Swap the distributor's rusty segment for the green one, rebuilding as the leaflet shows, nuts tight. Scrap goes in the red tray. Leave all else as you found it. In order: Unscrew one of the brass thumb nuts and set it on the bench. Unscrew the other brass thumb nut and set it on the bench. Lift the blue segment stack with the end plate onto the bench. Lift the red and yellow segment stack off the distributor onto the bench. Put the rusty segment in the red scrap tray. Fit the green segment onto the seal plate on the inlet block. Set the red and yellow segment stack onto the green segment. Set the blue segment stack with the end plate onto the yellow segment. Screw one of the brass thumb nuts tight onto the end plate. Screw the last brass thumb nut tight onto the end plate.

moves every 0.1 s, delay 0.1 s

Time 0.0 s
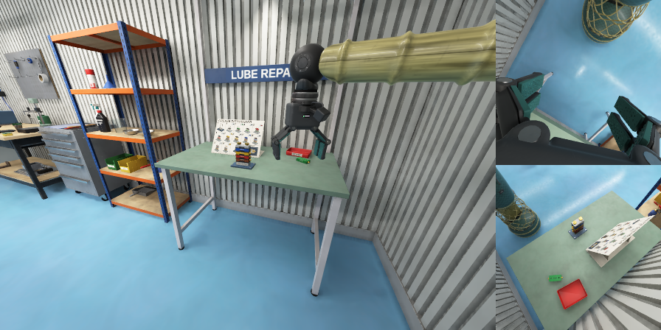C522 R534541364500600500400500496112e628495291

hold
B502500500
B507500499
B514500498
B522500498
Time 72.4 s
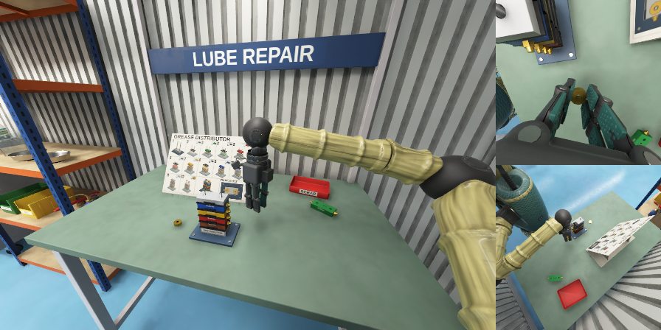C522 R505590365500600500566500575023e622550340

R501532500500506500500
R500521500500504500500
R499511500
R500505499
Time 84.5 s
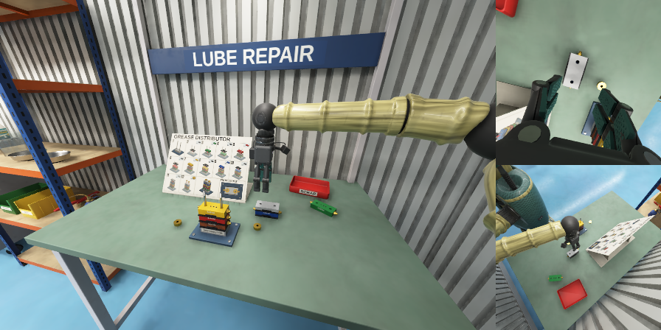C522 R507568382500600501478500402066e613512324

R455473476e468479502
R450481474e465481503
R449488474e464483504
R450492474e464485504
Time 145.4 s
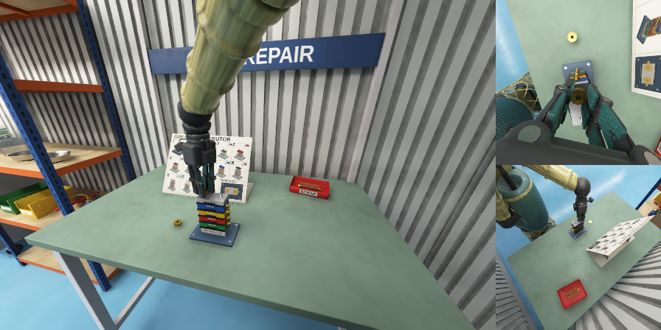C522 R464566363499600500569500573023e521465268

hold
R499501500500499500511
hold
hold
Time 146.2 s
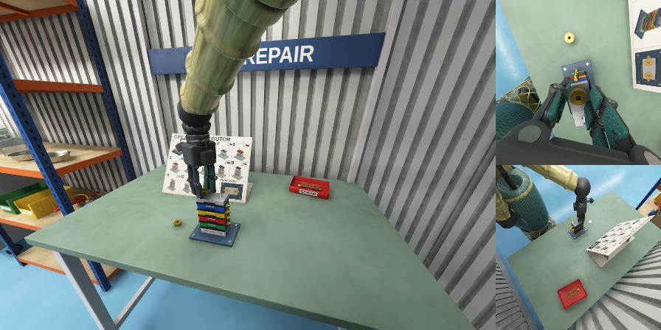C522 R464566363500600500556500583034e525465271

R502500501500443500500e548503535
R501499500500441501500
R499499500500441501500e546510538
R500500500500442500500
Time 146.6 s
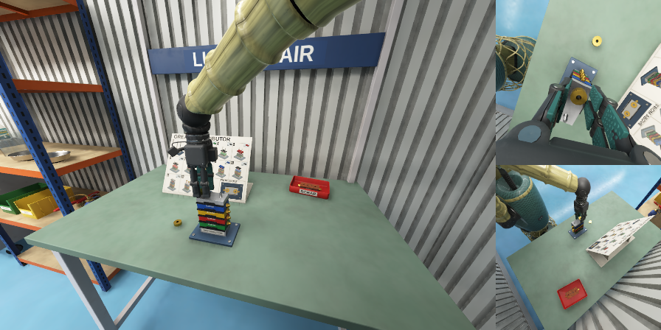C522 R464566363500600500483500598034e545467286

R500500500500441500500e540517538
R500500500500441500500
R500500501499441501500e535523538
R499500500499441501500e533526538
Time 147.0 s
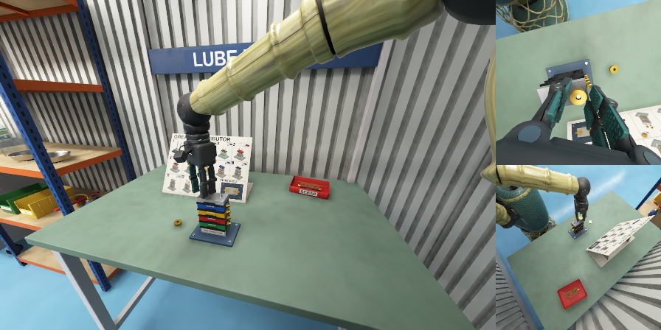C522 R463566363500600500407500538034e561475302

R500500500500441500500e529527536
R501500500500442500500
R500500500500442500500e522528532
R499500500500441500500
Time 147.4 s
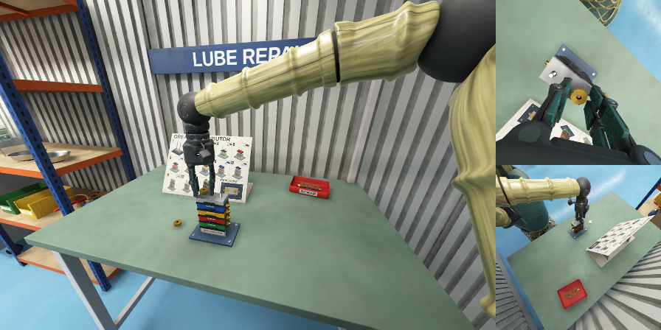C522 R464566363500600500413500451034e572487317

R500501500500441501500e516530529
R499500499500441501500e515532529
R500501500500443500500
R500501500500443500500e508529524
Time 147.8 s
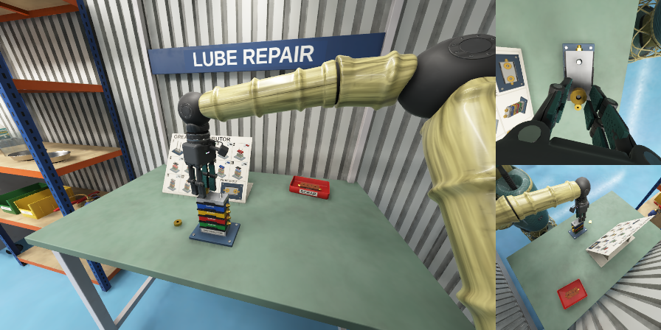C522 R463566363500600500472500404034e578500329

R499500499500444500500
R500500500500444500500e505528521
R500500500500445500500
R500501500500446500500e503527519
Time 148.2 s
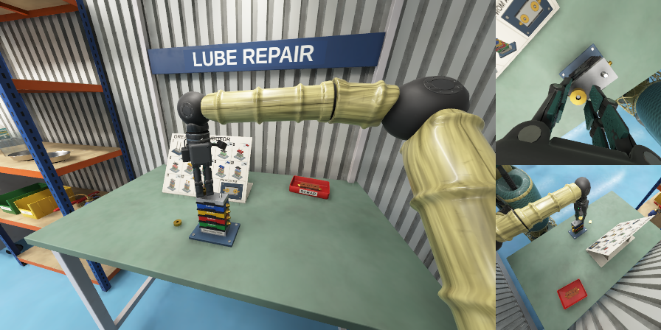C522 R463566363500600500563500422034e581512338

R499500499500446500500
R499501500500446500500e501526516
R500501500500447500500
R500501500500447500500e500525514
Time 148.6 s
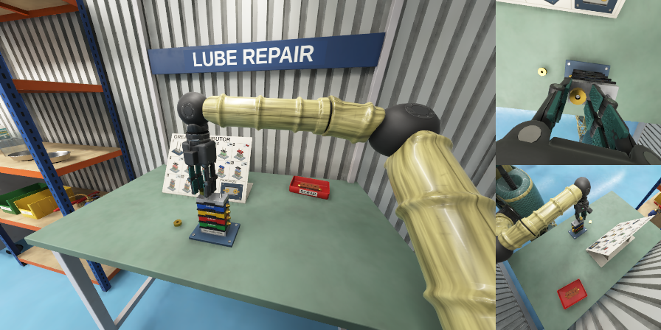C523 R463566363500600500600500493034e582522345

R499500499500447500500e498526515
R499500499500446500500
R500500500500449500481e497521511
R500500499500469500500
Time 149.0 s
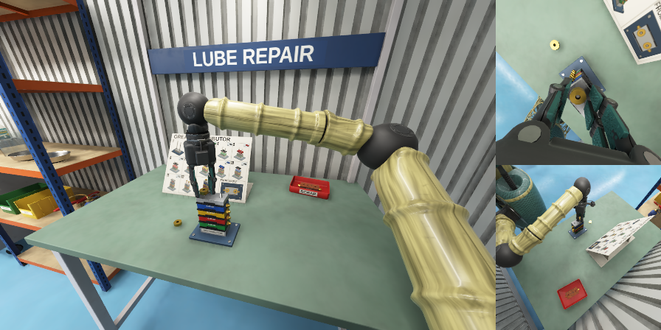C523 R463566362500600501581500559034e581533350

R499501500500490500500
R500501500
R500501500500504500500
R500501500499523500500
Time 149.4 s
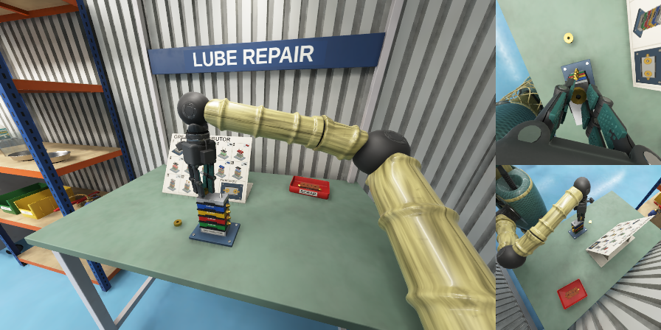C522 R463566363500600500569500572023e581534351

R500501500499543499500e502483491
R500501500500553499500e502480489
R500501500500554499500
R500501500500555499500e501475486
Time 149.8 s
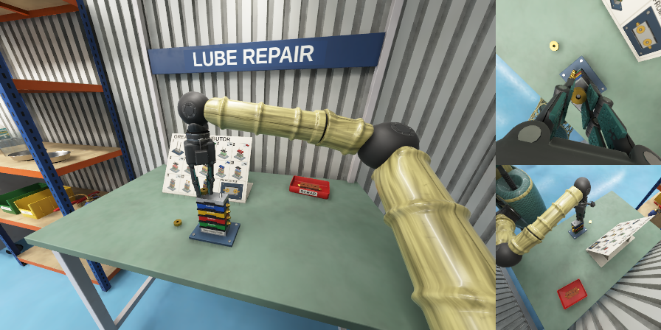C522 R463566363499600500600501508023e581525346

R500501500500555499500
R500501500500554499500e499475485
R500501500500554499500
R501501500499554499490e496475484
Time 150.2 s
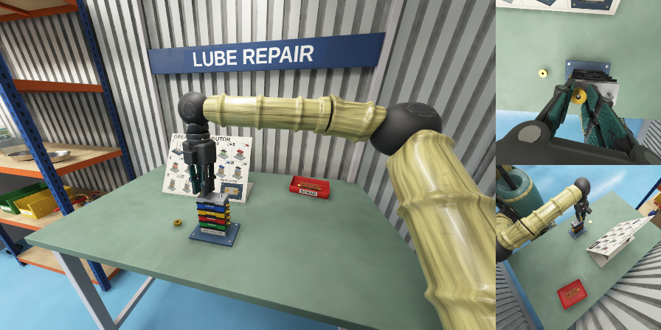C522 R463566363499600500580501441023e581514340

R501501500499555498500e495475483
R500500500499556498500e493473481
R500500500500557499500
R501500500500557499500e491471477
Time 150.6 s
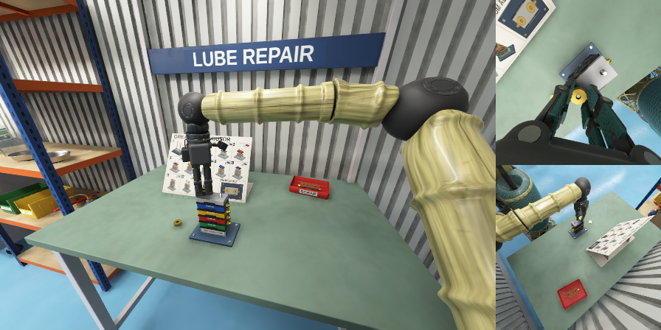C522 R463566363500600500509500400023e579502331

R501500500500556499500
R500500500500556499500e487472476
R500500500499558499500
R500500500499559499500e482471471
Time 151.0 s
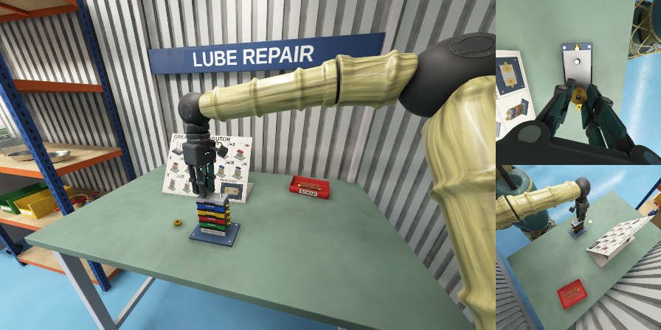C522 R463566363499600500431499428023e574490321

R500500500500558498500
R500500500500559498500e476472467
R500500500500559498500
R500500500500559499500e470474465
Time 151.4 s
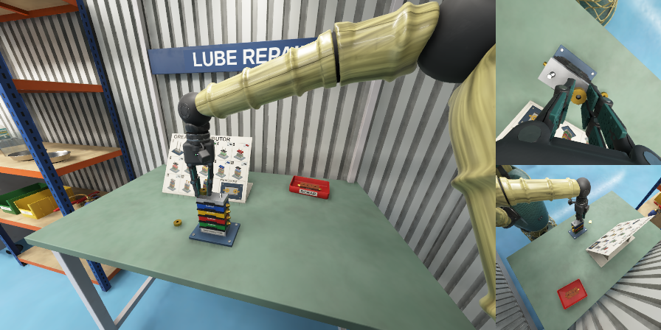C522 R463566363499600499400499509023e565478307

R500500500500559498500
R500500500500559498500e463477463
R500500500500559498500
R500500500500559499500e458484462
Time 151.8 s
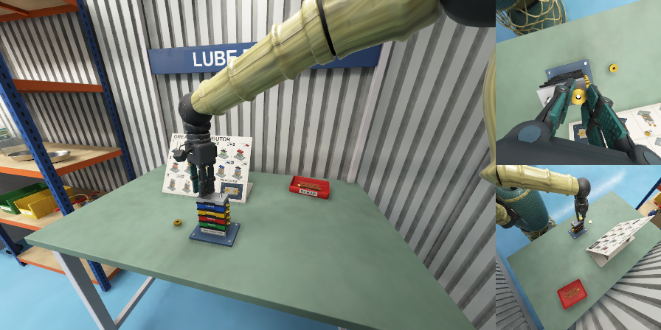C522 R464566363499600500445500583023e550469291

R500501500500559498500
R500501500500559498500e452491463
R500501499500559498500
R500501500500556498500e451498467
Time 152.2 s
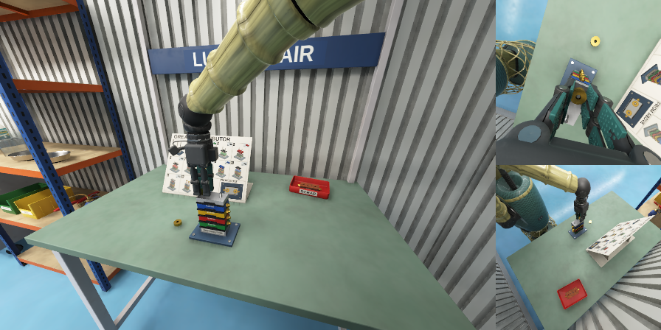C522 R464566363499600500531501595023e531464275

R500501500500537498500
R500501500500513499500
hold
hold
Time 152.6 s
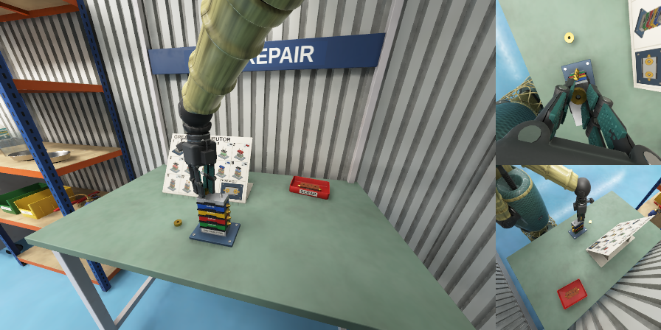C522 R464566363499600500569500573023e523465269

R500501500500500500511
hold
hold
hold
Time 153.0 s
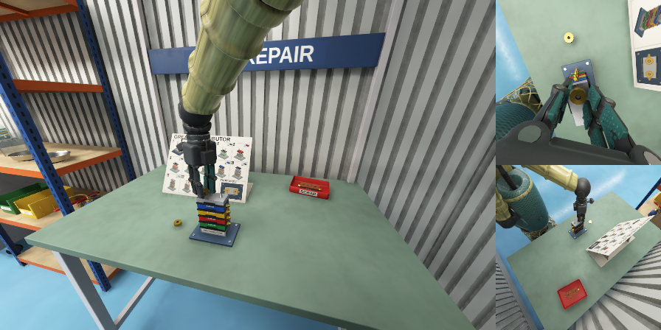C522 R464567363499600500569501572034e523465269

R500499499500488500500
R500499499500465500500e529500519
R500500500500447500500
R501500501500441501500e548505536
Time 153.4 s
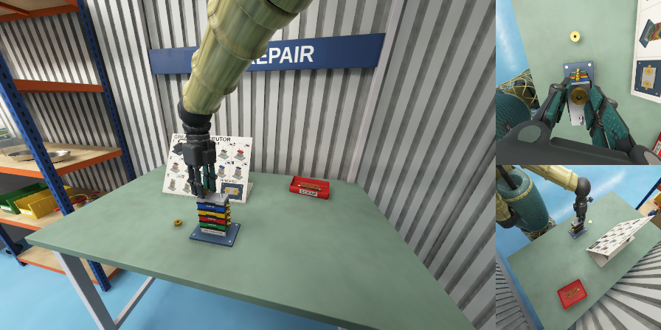C522 R464566363500600500540500592034e533465277

R500500500500441501500e548508538
R500500500500441501500e545512538
R500500501500442501500e541516538
R499500500500442500500e538519537
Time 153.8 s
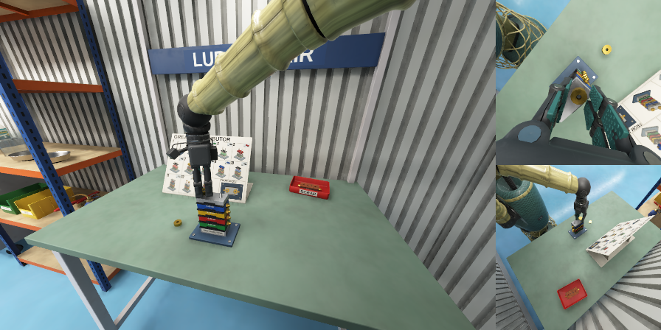C522 R464567363500600500453500588034e552470293

R500500500500441500500
R500500500500441501500e533524536
R500500500500441501500
R500500500500442500500e526528535
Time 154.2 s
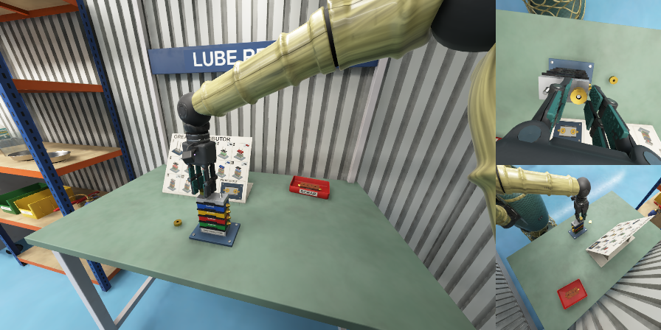C523 R464566363500600500400500507034e566480308

R499500499500442500500
R500501500500441500500e520530532
R500501500500442500500
R500500500499443500500e514529528
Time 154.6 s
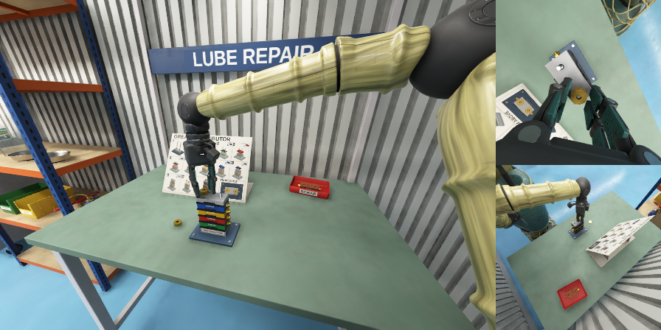C522 R463566363500600500432500427034e575492322

R499500499499443500500
R500501500500444500500e510529525
R500501500500444501500
R499500500500444501500e507529521
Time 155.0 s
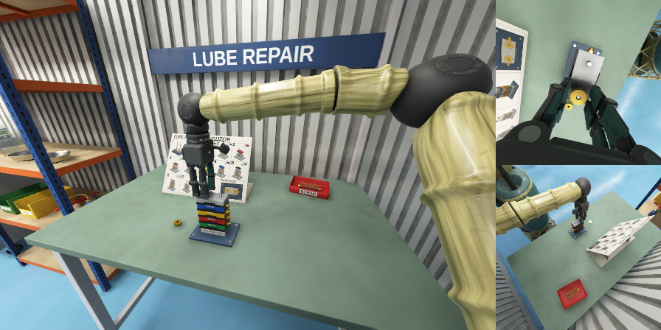C522 R463566363500600500511500401034e580505333

R499500500500444500500
R500501500500445500500e503527519
R500501499500446500500e503528519
R500501500500446500500
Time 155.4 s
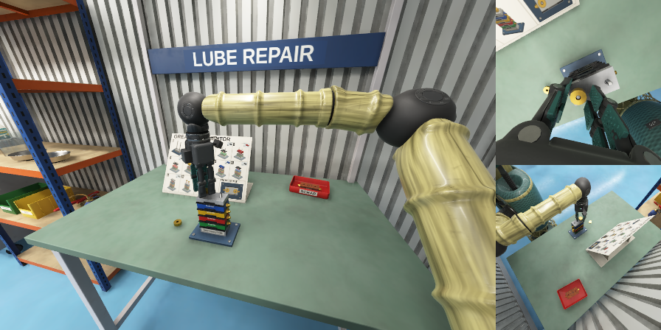C522 R463566363500600500581500442034e581517341

R499500499500446500500e500524515
R499500499500447500500
R500501500500447500500e499525514
R500500500500447500500
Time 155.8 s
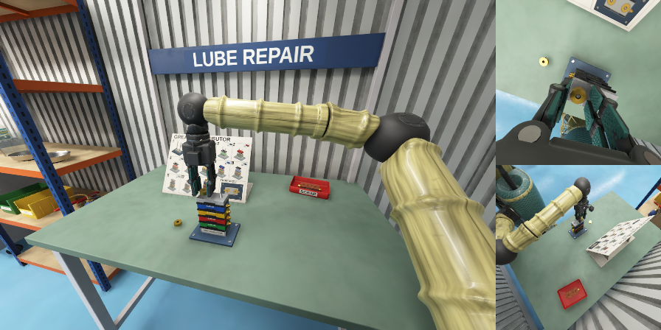C522 R463566363500600500600500509034e581527347

R499501499500446500500e497524512
R499500499500446501500
R500501500500446500500e497523511
R500500500500452500481
